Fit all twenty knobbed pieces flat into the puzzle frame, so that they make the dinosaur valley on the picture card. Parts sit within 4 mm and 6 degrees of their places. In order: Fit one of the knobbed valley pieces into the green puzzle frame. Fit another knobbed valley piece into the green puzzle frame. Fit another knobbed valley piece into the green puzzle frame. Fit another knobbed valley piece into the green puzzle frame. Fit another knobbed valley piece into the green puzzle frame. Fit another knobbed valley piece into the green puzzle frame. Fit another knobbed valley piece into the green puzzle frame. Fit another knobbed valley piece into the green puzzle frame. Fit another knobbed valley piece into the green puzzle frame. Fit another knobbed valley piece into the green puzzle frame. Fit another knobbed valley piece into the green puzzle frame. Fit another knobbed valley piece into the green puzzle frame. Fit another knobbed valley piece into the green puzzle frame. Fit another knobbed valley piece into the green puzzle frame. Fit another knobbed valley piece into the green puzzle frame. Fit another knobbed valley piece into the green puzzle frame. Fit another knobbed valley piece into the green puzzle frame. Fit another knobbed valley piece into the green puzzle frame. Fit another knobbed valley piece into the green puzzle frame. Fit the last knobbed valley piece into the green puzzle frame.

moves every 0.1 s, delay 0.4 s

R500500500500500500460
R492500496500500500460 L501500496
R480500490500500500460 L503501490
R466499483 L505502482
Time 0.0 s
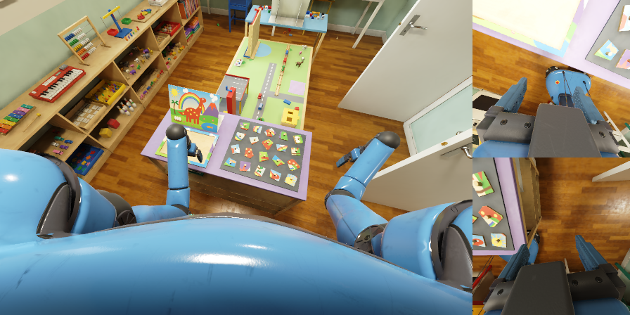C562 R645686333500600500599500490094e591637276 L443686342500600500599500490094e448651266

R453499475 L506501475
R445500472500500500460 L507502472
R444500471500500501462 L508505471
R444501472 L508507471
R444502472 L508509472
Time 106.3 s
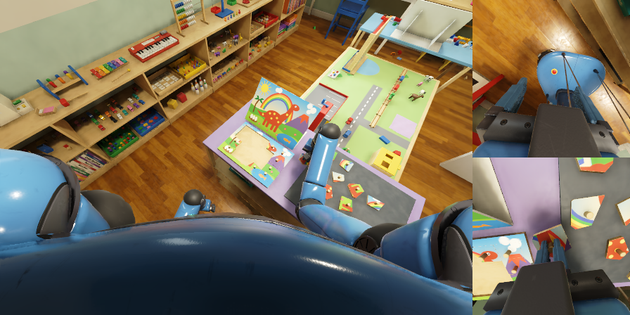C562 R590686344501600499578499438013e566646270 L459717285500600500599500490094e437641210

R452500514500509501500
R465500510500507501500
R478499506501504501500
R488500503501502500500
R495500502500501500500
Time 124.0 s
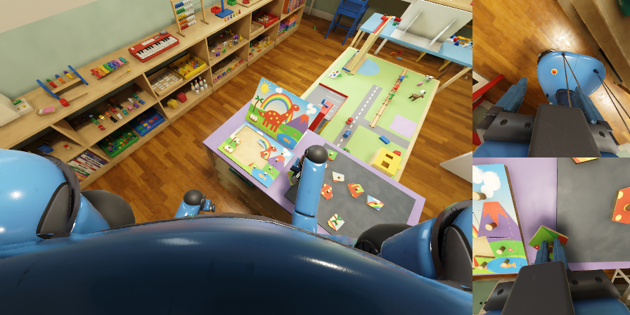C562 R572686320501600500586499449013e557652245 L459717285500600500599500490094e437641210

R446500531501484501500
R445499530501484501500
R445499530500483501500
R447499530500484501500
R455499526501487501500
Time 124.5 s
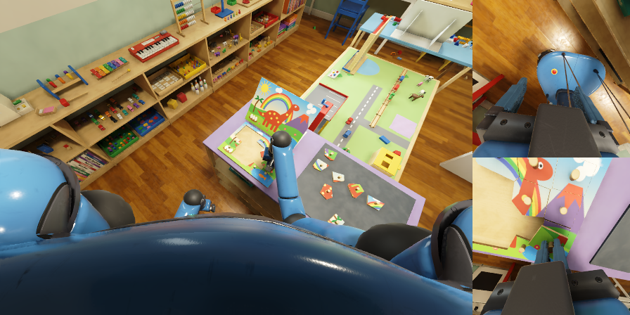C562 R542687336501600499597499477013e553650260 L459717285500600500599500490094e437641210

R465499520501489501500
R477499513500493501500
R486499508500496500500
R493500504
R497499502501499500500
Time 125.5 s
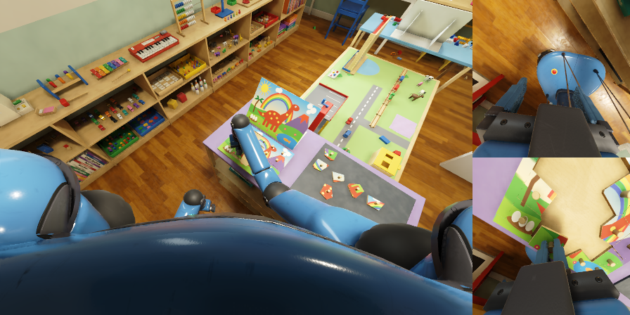C562 R506686355500600500599500515013e538639283 L459717285500600500599500490094e437641210

R500518500
R500514500
R499510500500500501500
R499506500
R499503500
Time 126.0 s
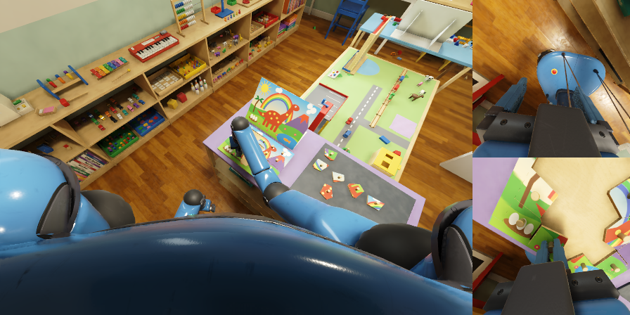C562 R506691356501600500599499515013e538639283 L459717285500600500599500490094e437641210

R499501500
R499500500
hold
hold
R499500500500500500516
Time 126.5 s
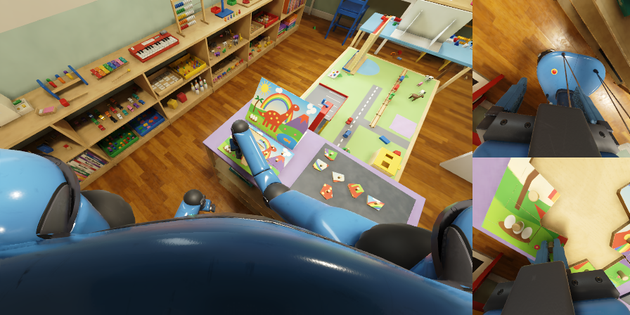C562 R505696356500600500599500515013e538639283 L459717285500600500599500490094e437641210

hold
hold
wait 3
R501495499
R501487499
R503483499
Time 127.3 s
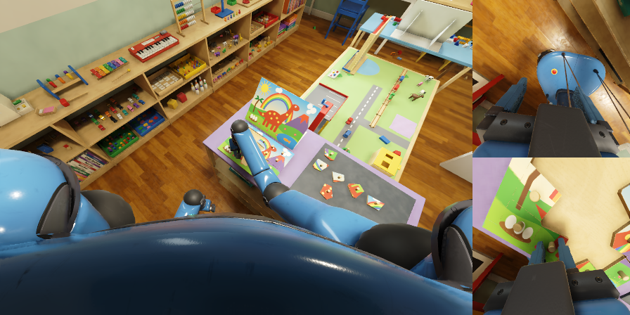C562 R505696356500600500599500515029e538639283 L459717285500600500599500490094e437641210

R508485498
R518490494500498500500
R531496489500496500500
R545500484499495500500
R556500481500493500500
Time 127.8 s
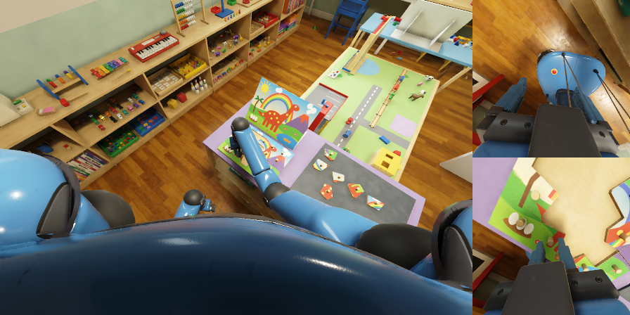C562 R506690355500600500599500515029e538639282 L459717285500600500599500490094e437641210

R561500479500493499500
R563500478500493499500
R563500479500492499500
R563501479499492499500
R563501479499493499500
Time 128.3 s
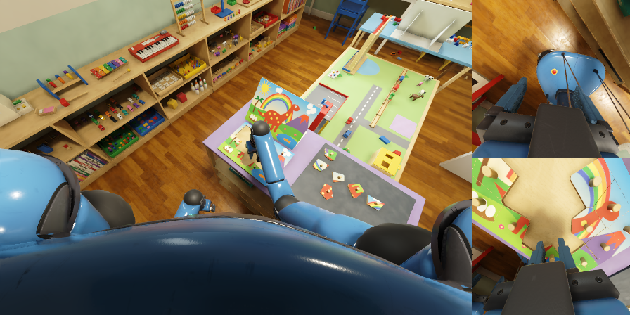C562 R529689347499600500597501524029e547645273 L459717285500600500599500490094e437641210

R563500479500493499500
R564500478500493499500
R564500478500492499500
R563500479500492499500
R563500479499493499500
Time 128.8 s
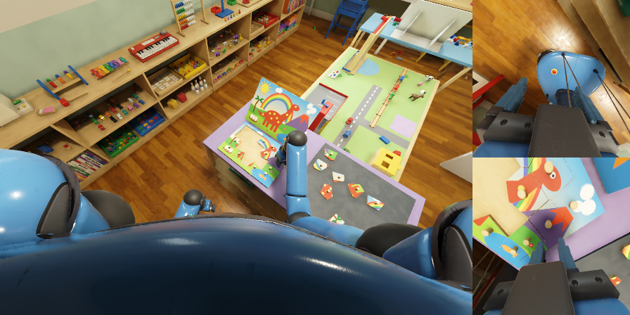C562 R564689336499600500593500538029e557650259 L459717285500600500599500490094e437641210

R564500479499493499500
R564500479500493499500
R564500479500493499500
R564500479499492499500
R564500479500492499500
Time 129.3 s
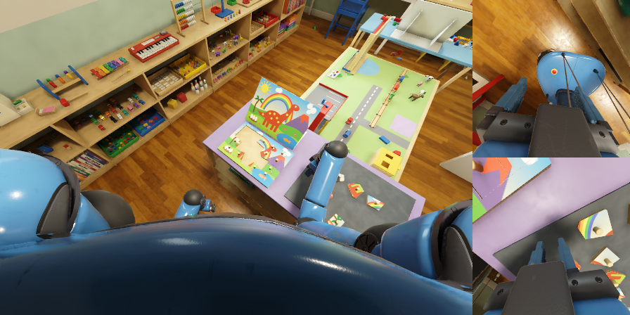C562 R599689324499600500586501551029e563650255 L459717285500600500599500490094e437641210

R565500479500493499500
R558499481500494499500
R546499485499495499500
R532499490499496499500
R519499494
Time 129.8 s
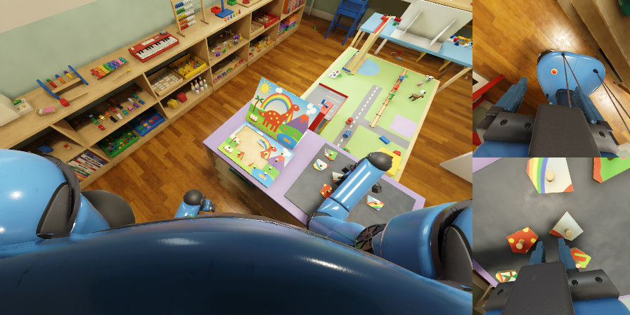C562 R634689312499600501578501563029e575648258 L459717285500600500599500490094e437641210

R510500497500499499500
hold
hold
R500499501
hold
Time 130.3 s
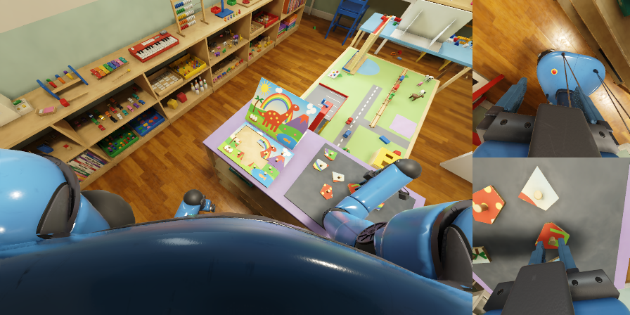C562 R653689305499600500573501568029e587644261 L459717285500600500599500490094e437641210

R500504501
R499513501
R499516501
R499513500
R500508500
R500503500
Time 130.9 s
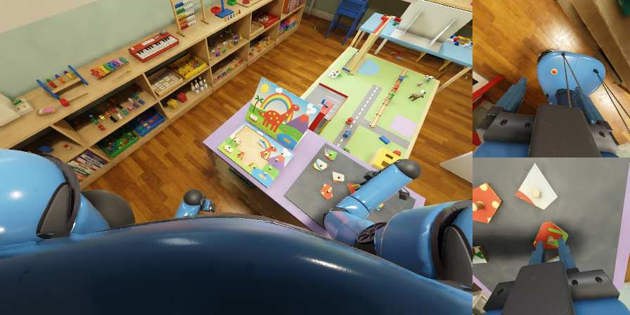C562 R653690305500600500573500569029e588644262 L459717285500600500599500490094e437641210

hold
hold
hold
R500500500500500500472
hold
hold
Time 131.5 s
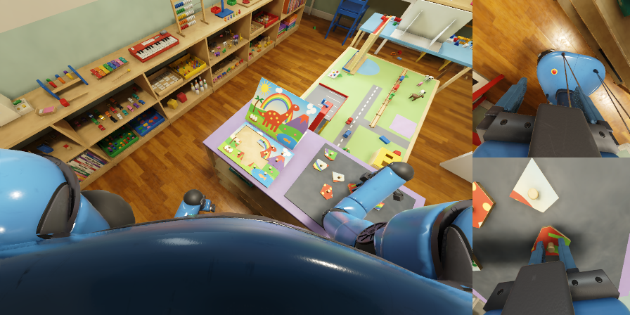C562 R653695306500600500573500569029e587644261 L459717285500600500599500490094e437641210

hold
hold
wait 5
R500496499
R500488499
R497483501500501500500
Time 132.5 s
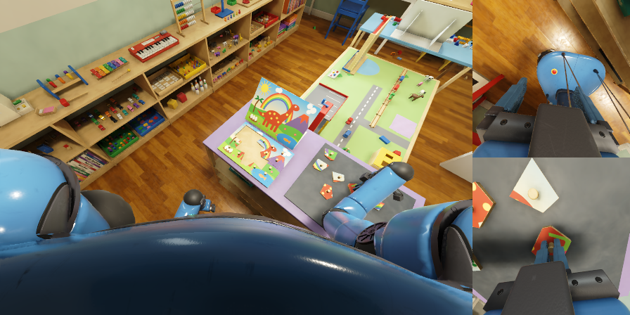C562 R653695306500600500573500569013e587644261 L459717285500600500599500490094e437641210

R492481503500504500500
R481485506500510500500
R469491510500517500500
R456496514500523500500
R444499518500529500500
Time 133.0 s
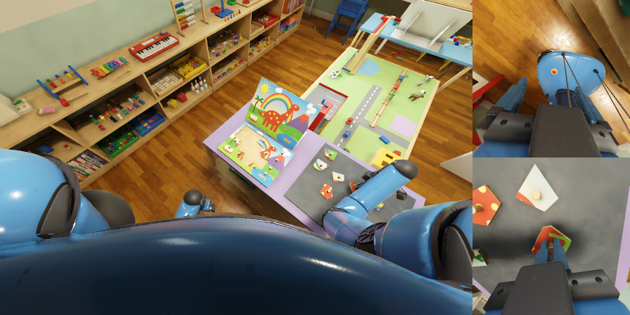C562 R652690306500600500574500567013e587644261 L459717285500600500599500490094e437641210

R439500520500533501500
R438500520501534501500
R437500520501534501500
R437500520500534501500
R437500520500534501500
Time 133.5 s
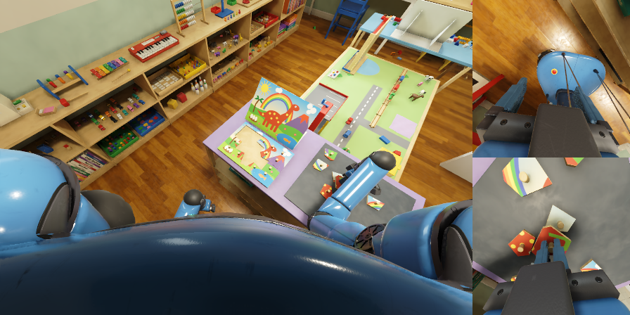C562 R629686313501600500595499531013e576648259 L459717285500600500599500490094e437641210

R437500520501534501500
R437500520501534501500
R436500520500534501500
R437500521500534501500
R437500521501534501500
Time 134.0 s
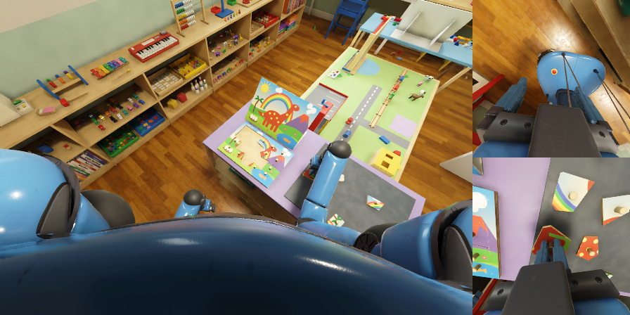C562 R594686324501600500594499466013e563650254 L459717285500600500599500490094e437641210

R437500521501534501500
R437500521501533501500
R437500521500533501500
R436500521500534501500
R442500519501531501500
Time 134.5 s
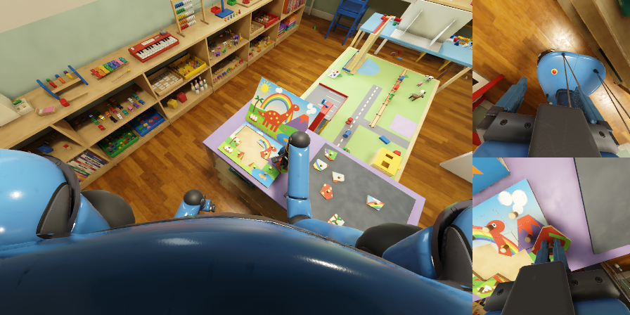C562 R559686335501600500553499416013e557650257 L459717285500600500599500490094e437641210

R453499516501525501500
R465499512501519501500
R478499507500512501500
R489500504500506501500
R495500503500503500500
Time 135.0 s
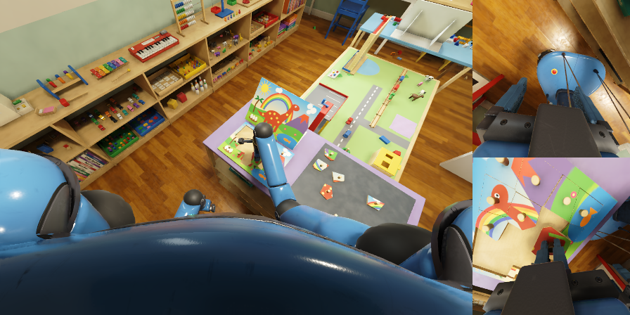C562 R526687345501600500495500400013e549647270 L459717285500600500599500490094e437641210

R498500501500501500500
hold
hold
R500509500
R500518500500501500500
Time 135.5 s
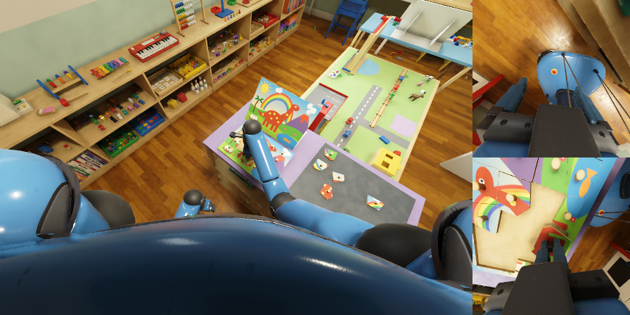C562 R517687348500600500478500402013e544644275 L459717285500600500599500490094e437641210

R500518500
R500513500
R499509499
R498506498
R499504498
R499502499
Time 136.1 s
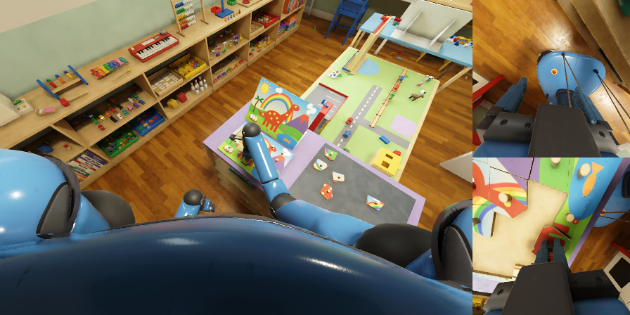C562 R517692348500600500478500403013e544644274 L459717285500600500599500490094e437641210

hold
hold
R500500499500500500516
hold
hold
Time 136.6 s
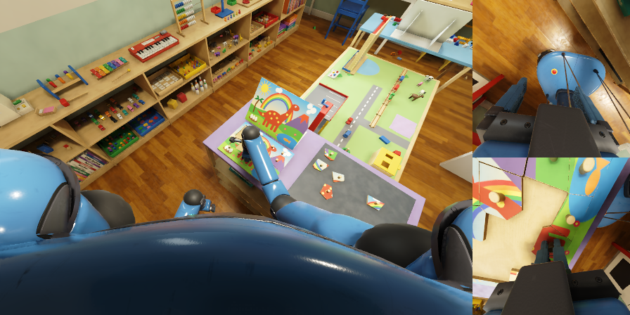C562 R517696348500600500478500403013e544645273 L459717285500600500599500490094e437641210

hold
R500499500
R500491500
R501483500
R505483498500499500500
R511487495500497500500
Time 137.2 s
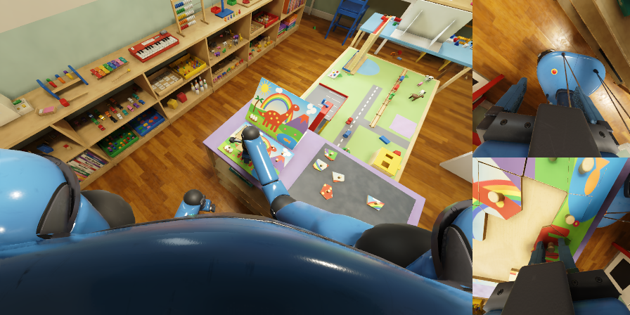C562 R516696348500600500478500403029e544645273 L459717285500600500599500490094e437641210

R523493491500494500500
R536498486500492500500
R548500482500489500500
R556500479500487500500
R560500477499486500500
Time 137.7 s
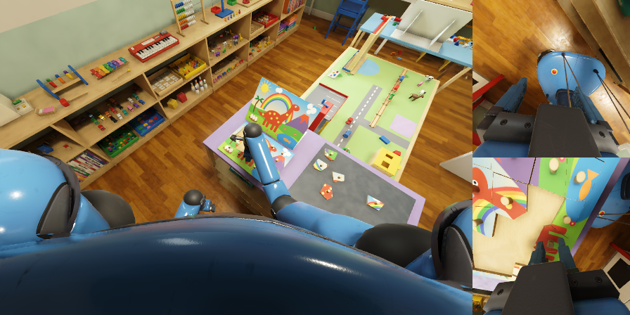C562 R519689346500600500480500402029e545645272 L459717285500600500599500490094e437641210

R560500476499486499500
R560501476500487499500
R560501477500487499500
R560500477500486499500
R560500477500486499500
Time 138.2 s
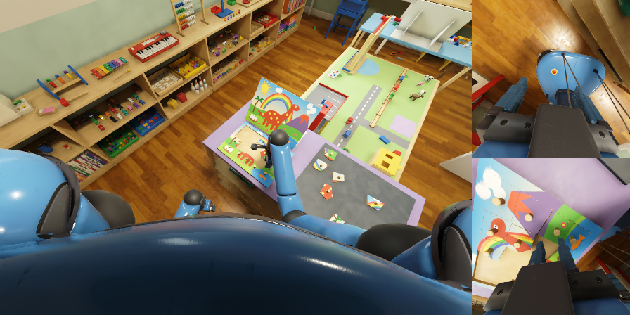C562 R546688336499600500502500400029e554650259 L459717285500600500599500490094e437641210

R560500477500486499500
R560500477499486499500
R560500477499486499500
R561500477500486499500
R561500477500486498500
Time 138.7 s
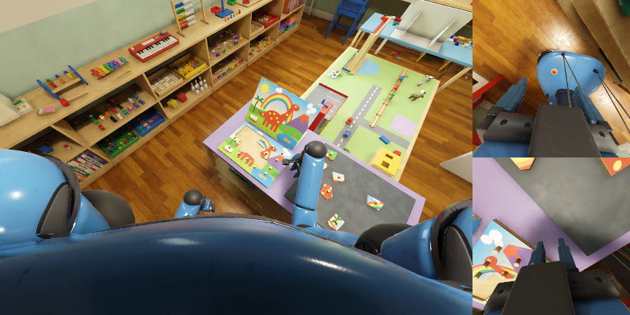C562 R579689323499600501528501404029e559651249 L459717285500600500599500490094e437641210

R561500477499486498500
R561500477499487499500
R561500477500487499500
R561500477500486499500
R561499477499486499500
